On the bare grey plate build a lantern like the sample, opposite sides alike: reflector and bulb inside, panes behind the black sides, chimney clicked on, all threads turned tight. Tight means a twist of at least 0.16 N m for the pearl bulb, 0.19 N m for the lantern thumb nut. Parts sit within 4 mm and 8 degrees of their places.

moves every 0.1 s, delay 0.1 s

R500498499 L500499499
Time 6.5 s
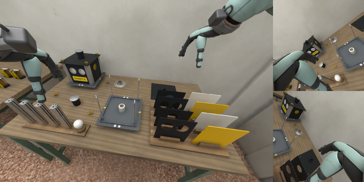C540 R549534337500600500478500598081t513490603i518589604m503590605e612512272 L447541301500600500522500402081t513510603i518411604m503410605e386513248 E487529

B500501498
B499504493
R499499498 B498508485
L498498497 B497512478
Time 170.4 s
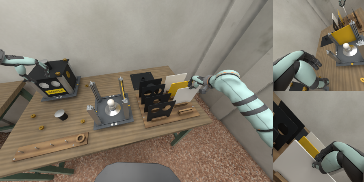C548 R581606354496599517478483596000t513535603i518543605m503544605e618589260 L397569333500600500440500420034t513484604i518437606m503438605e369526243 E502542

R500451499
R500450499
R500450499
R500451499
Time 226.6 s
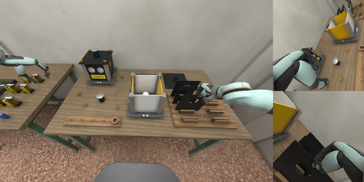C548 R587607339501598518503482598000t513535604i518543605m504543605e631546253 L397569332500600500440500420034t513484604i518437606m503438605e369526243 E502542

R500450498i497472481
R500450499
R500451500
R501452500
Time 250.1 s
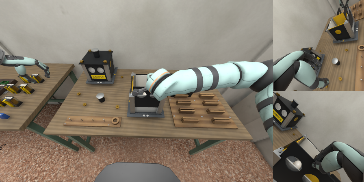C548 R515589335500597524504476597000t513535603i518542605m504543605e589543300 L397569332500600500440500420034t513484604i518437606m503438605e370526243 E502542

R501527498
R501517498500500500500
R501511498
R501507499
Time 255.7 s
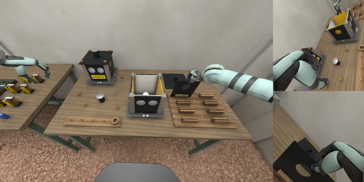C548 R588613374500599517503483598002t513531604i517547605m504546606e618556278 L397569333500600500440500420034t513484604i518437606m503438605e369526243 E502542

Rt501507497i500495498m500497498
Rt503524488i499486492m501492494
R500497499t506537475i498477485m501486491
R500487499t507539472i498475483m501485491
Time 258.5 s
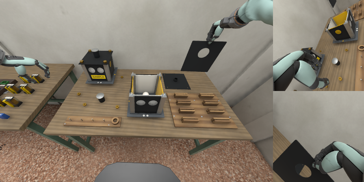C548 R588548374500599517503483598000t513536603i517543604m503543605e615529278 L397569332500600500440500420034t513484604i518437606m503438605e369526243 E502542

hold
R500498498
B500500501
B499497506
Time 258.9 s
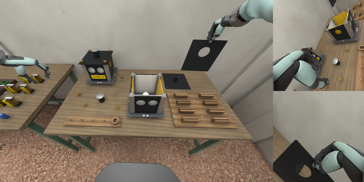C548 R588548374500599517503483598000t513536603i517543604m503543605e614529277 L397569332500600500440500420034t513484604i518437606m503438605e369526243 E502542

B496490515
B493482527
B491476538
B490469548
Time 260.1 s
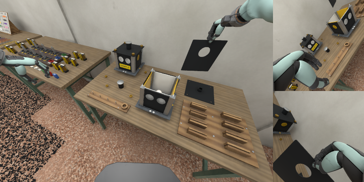C547 R588547374501598517503483598000t513536603i517543604m503543605e615529278 L397569333500600500440500420034t513484604i518437606m503438605e369526244 E502542

B486455570
B487458565
B488463558
B489469549
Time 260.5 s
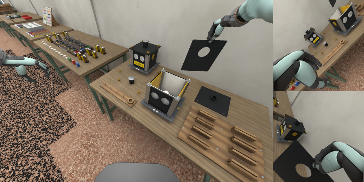C547 R588548375500599517503483598000t513536603i517543604m503543605e614529278 L397569333500600500440500420034t513484604i518437606m503438605e369527244 E502542

B491475539
Rt505536474m501484489 B493481529
B496488519
hold
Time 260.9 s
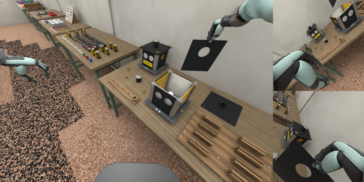C547 R588548375500599517503483598000t513536603i517543604m503543605e614529279 L397569333500600500440500420034t513484604i518437606m503438605e369527243 E502542

hold
hold
hold
hold
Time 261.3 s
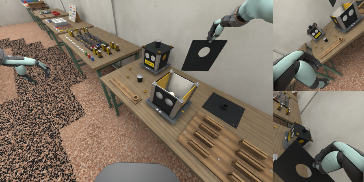C548 R588548374500599517503483598000t513536603i517543604m504543605e614529278 L397569333500600500440500420034t513484604i518437606m503438605e369526243 E502542

hold
hold
hold
hold
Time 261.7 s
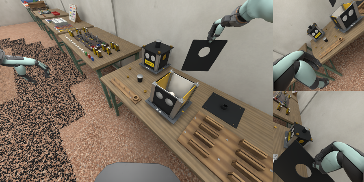C548 R588547374500598517503483598000t513536603i517543604m504543605e614529278 L397569332500600500440500420034t513484604i518437606m503438605e369526243 E502542

hold
R498498493500496500500
R496499485500491500500
R493500475500484500500
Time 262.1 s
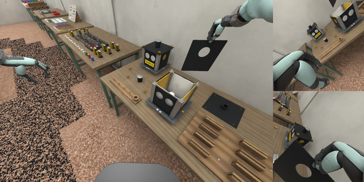C548 R588548374500599517502483598000t513536603i517543604m504543605e615529277 L397569332500600500440500420034t513484604i518437606m503438605e369526243 E502542

R489502466500478500500
R487503459500473500500
R485503456500470500500
R485504458500470500500
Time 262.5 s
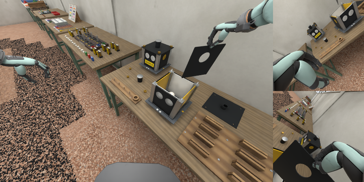C548 R583549360496598517471483594000t513536603i517543604m504543605e622531267 L397569332500600500440500420034t513484604i518437606m503438605e369526243 E502542

R486505462499473500500
R489509470499479500500
R493511478499485500500
R496510487499491500500
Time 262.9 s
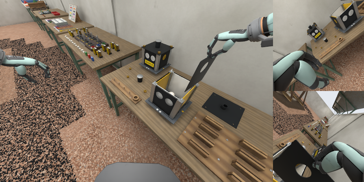C548 R577553345490598515437483576000t513536603i517543604m504543605e627533258 L397569333500600500440500420034t513484604i518437606m503438605e369526244 E502542

R498508494499496501500
R499504497500498501500
hold
hold
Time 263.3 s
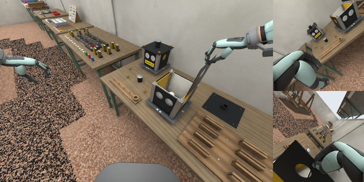C548 R575557341488598513431483570000t513536603i517543604m504543605e628534256 L397569333500600500440500420034t513484604i518437606m503438605e369526244 E502542

hold
hold
R501501499
R501503499500501500500
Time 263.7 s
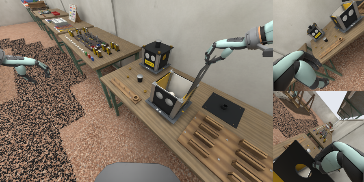C548 R575557341488598513431483570000t513536603i517543604m504543605e628534256 L397569333500600500440500420034t513484604i518437606m503438605e369526244 E502542

R500505498
R500507498500501500500
R501507498
R500505499
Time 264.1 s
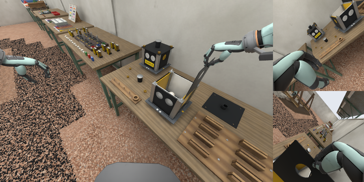C548 R575560341489598513432483571000t513536603i517543604m504543605e628534255 L397569333500600500440500420034t513484604i518437606m503438605e369526244 E502542

R500504499
R500503499
hold
hold
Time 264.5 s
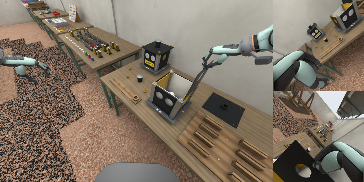C548 R575562341489598513432483571000t513536603i517543604m504543605e628535255 L397569333500600500440500420034t513484604i518437606m503438605e369526244 E502542

hold
R500509498
R501521498
R501533499
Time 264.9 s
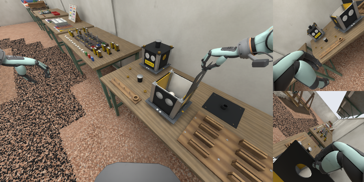C548 R575564341489598513432483571000t513536603i517543604m504543605e629536255 L397569333500600500440500420034t513484604i518437606m503438605e369526244 E502542

R501542499e502511500
R501546499e502511500
R501545499
R500541498
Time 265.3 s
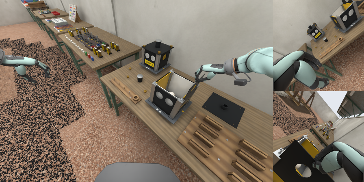C548 R576584341489598513432483571000t513536603i517543604m504543605e629540254 L397569333500600500440500420034t513484604i518437606m503438605e369526243 E502542

R500536498500500501500
R501526499
R501517499
R500511499
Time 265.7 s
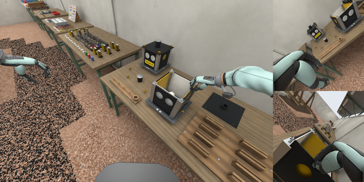C548 R576599341487598513432482571000t513536603i517543604m504543605e630546256 L397569333500600500440500420034t513484604i518437606m503438605e369526243 E502542

R500507498
R500502499
hold
hold
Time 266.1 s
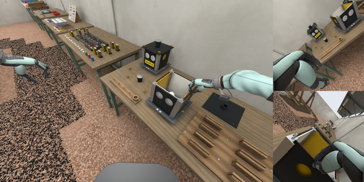C548 R576602341488598513432482571000t513536603i517543604m504543605e630548256 L397569333500600500440500420034t513484604i518437606m503438605e369526243 E502542

hold
Rt502520490i499486493m500491495
Rt499500500i500499500m500499500
Rt500499500i500501500m500501500
Rt500499500i500502500m500502500
R500496498t500499499i500502499m500502499
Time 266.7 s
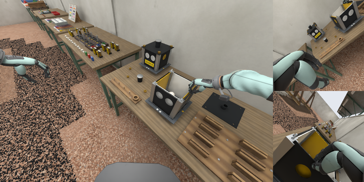C548 R576602341488598513432482571000t512533604i517545605m504545605e630548256 L397569333500600500440500420034t513484604i518437606m503438605e369526243 E502542

R500493498t500499499i500502499m500503499
R501486499t500495500i500506500m501507500
R503478500500502500500t500495501i500505501m500505501
R512475500500506499500t500490501i500509501m500509501
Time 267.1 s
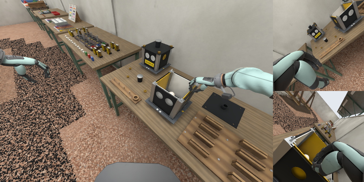C548 R576598341488598513432482571006t512530603i517549604m504550605e630547256 L397569333500600500440500420034t513484604i518437606m503438605e369526243 E502542

R522476501499512499500t500487501i500513501m500512500
R535484503498519499500t500483501i500517501m500516500
R546495504498525499500t500484500i500516500m500516500
R550503505498527499500
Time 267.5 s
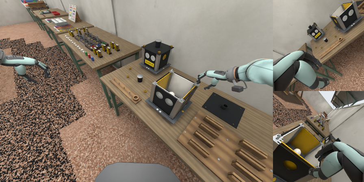C548 R588591342492599513450485585036t512516605i517564606m504564605e631540251 L397569333500600500440500420034t513484604i518437606m503438605e369526244 E502542

R550508505497527499500
R548514505497526499500
R547520505497525499500
R545525505497524499500
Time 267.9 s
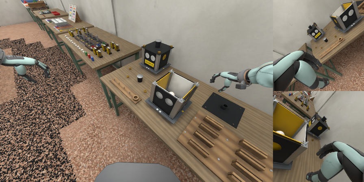C548 R607594345497599511482489598051t512508604i517572605m504572605e631538247 L397569333500600500440500420034t513484604i518437606m503438605e369526244 E502542

R542529504498523499500
R540531504498522499500
R540532504498521499500e498514514
R540533504498521500500
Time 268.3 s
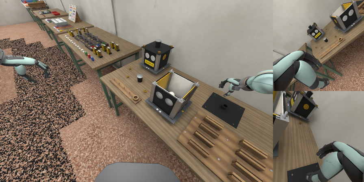C548 R628609347501600507521493598052t512507604i517572605m504572605e631543250 L397569333500600500440500420034t513484604i518437606m503438605e369526244 E502542

R539533504498521500500
R538534504498521500500
R539534504498522500500
R539534504498521500500
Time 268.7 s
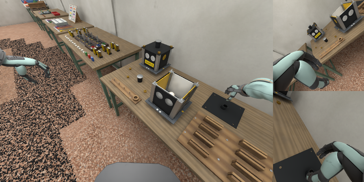C547 R645624349501600503551497586052t512507604i517572605m504572605e629552257 L397570333500600500440500420034t513484604i518437606m503438605e369527244 E502542

R537534503498520500500
R530538503499517500500
R522540502499512500500
R512533500499507500500
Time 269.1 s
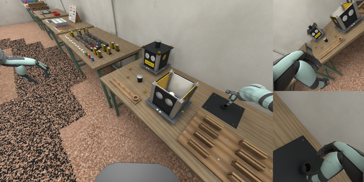C548 R660640351500600500572500569052t512507604i517572605m504572605e623565268 L397569333500600500440500420034t513484604i518437606m503438605e369526244 E502542

R504522499500503499500
R500511499
hold
hold
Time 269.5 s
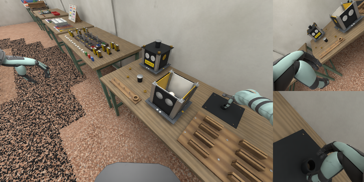C548 R663648351500600500575500566052t512507604i517572605m504572605e617574273 L397569333500600500440500420034t513484604i518437606m503438605e369526243 E502542

R499499499
hold
hold
R499507499
R499514499
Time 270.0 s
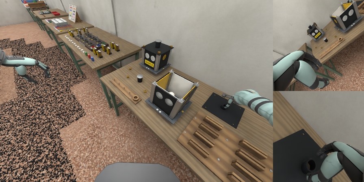C548 R663648351500600500575500566052t512507604i517572605m504572605e617574273 L397569333500600500440500420034t513484604i518437606m503438605e369526243 E502542

R500515499
R500512500t500504500i500497500m500497500
R500507499t500506500i500495500m500495500
R499502498t500506500i500495500m500495500
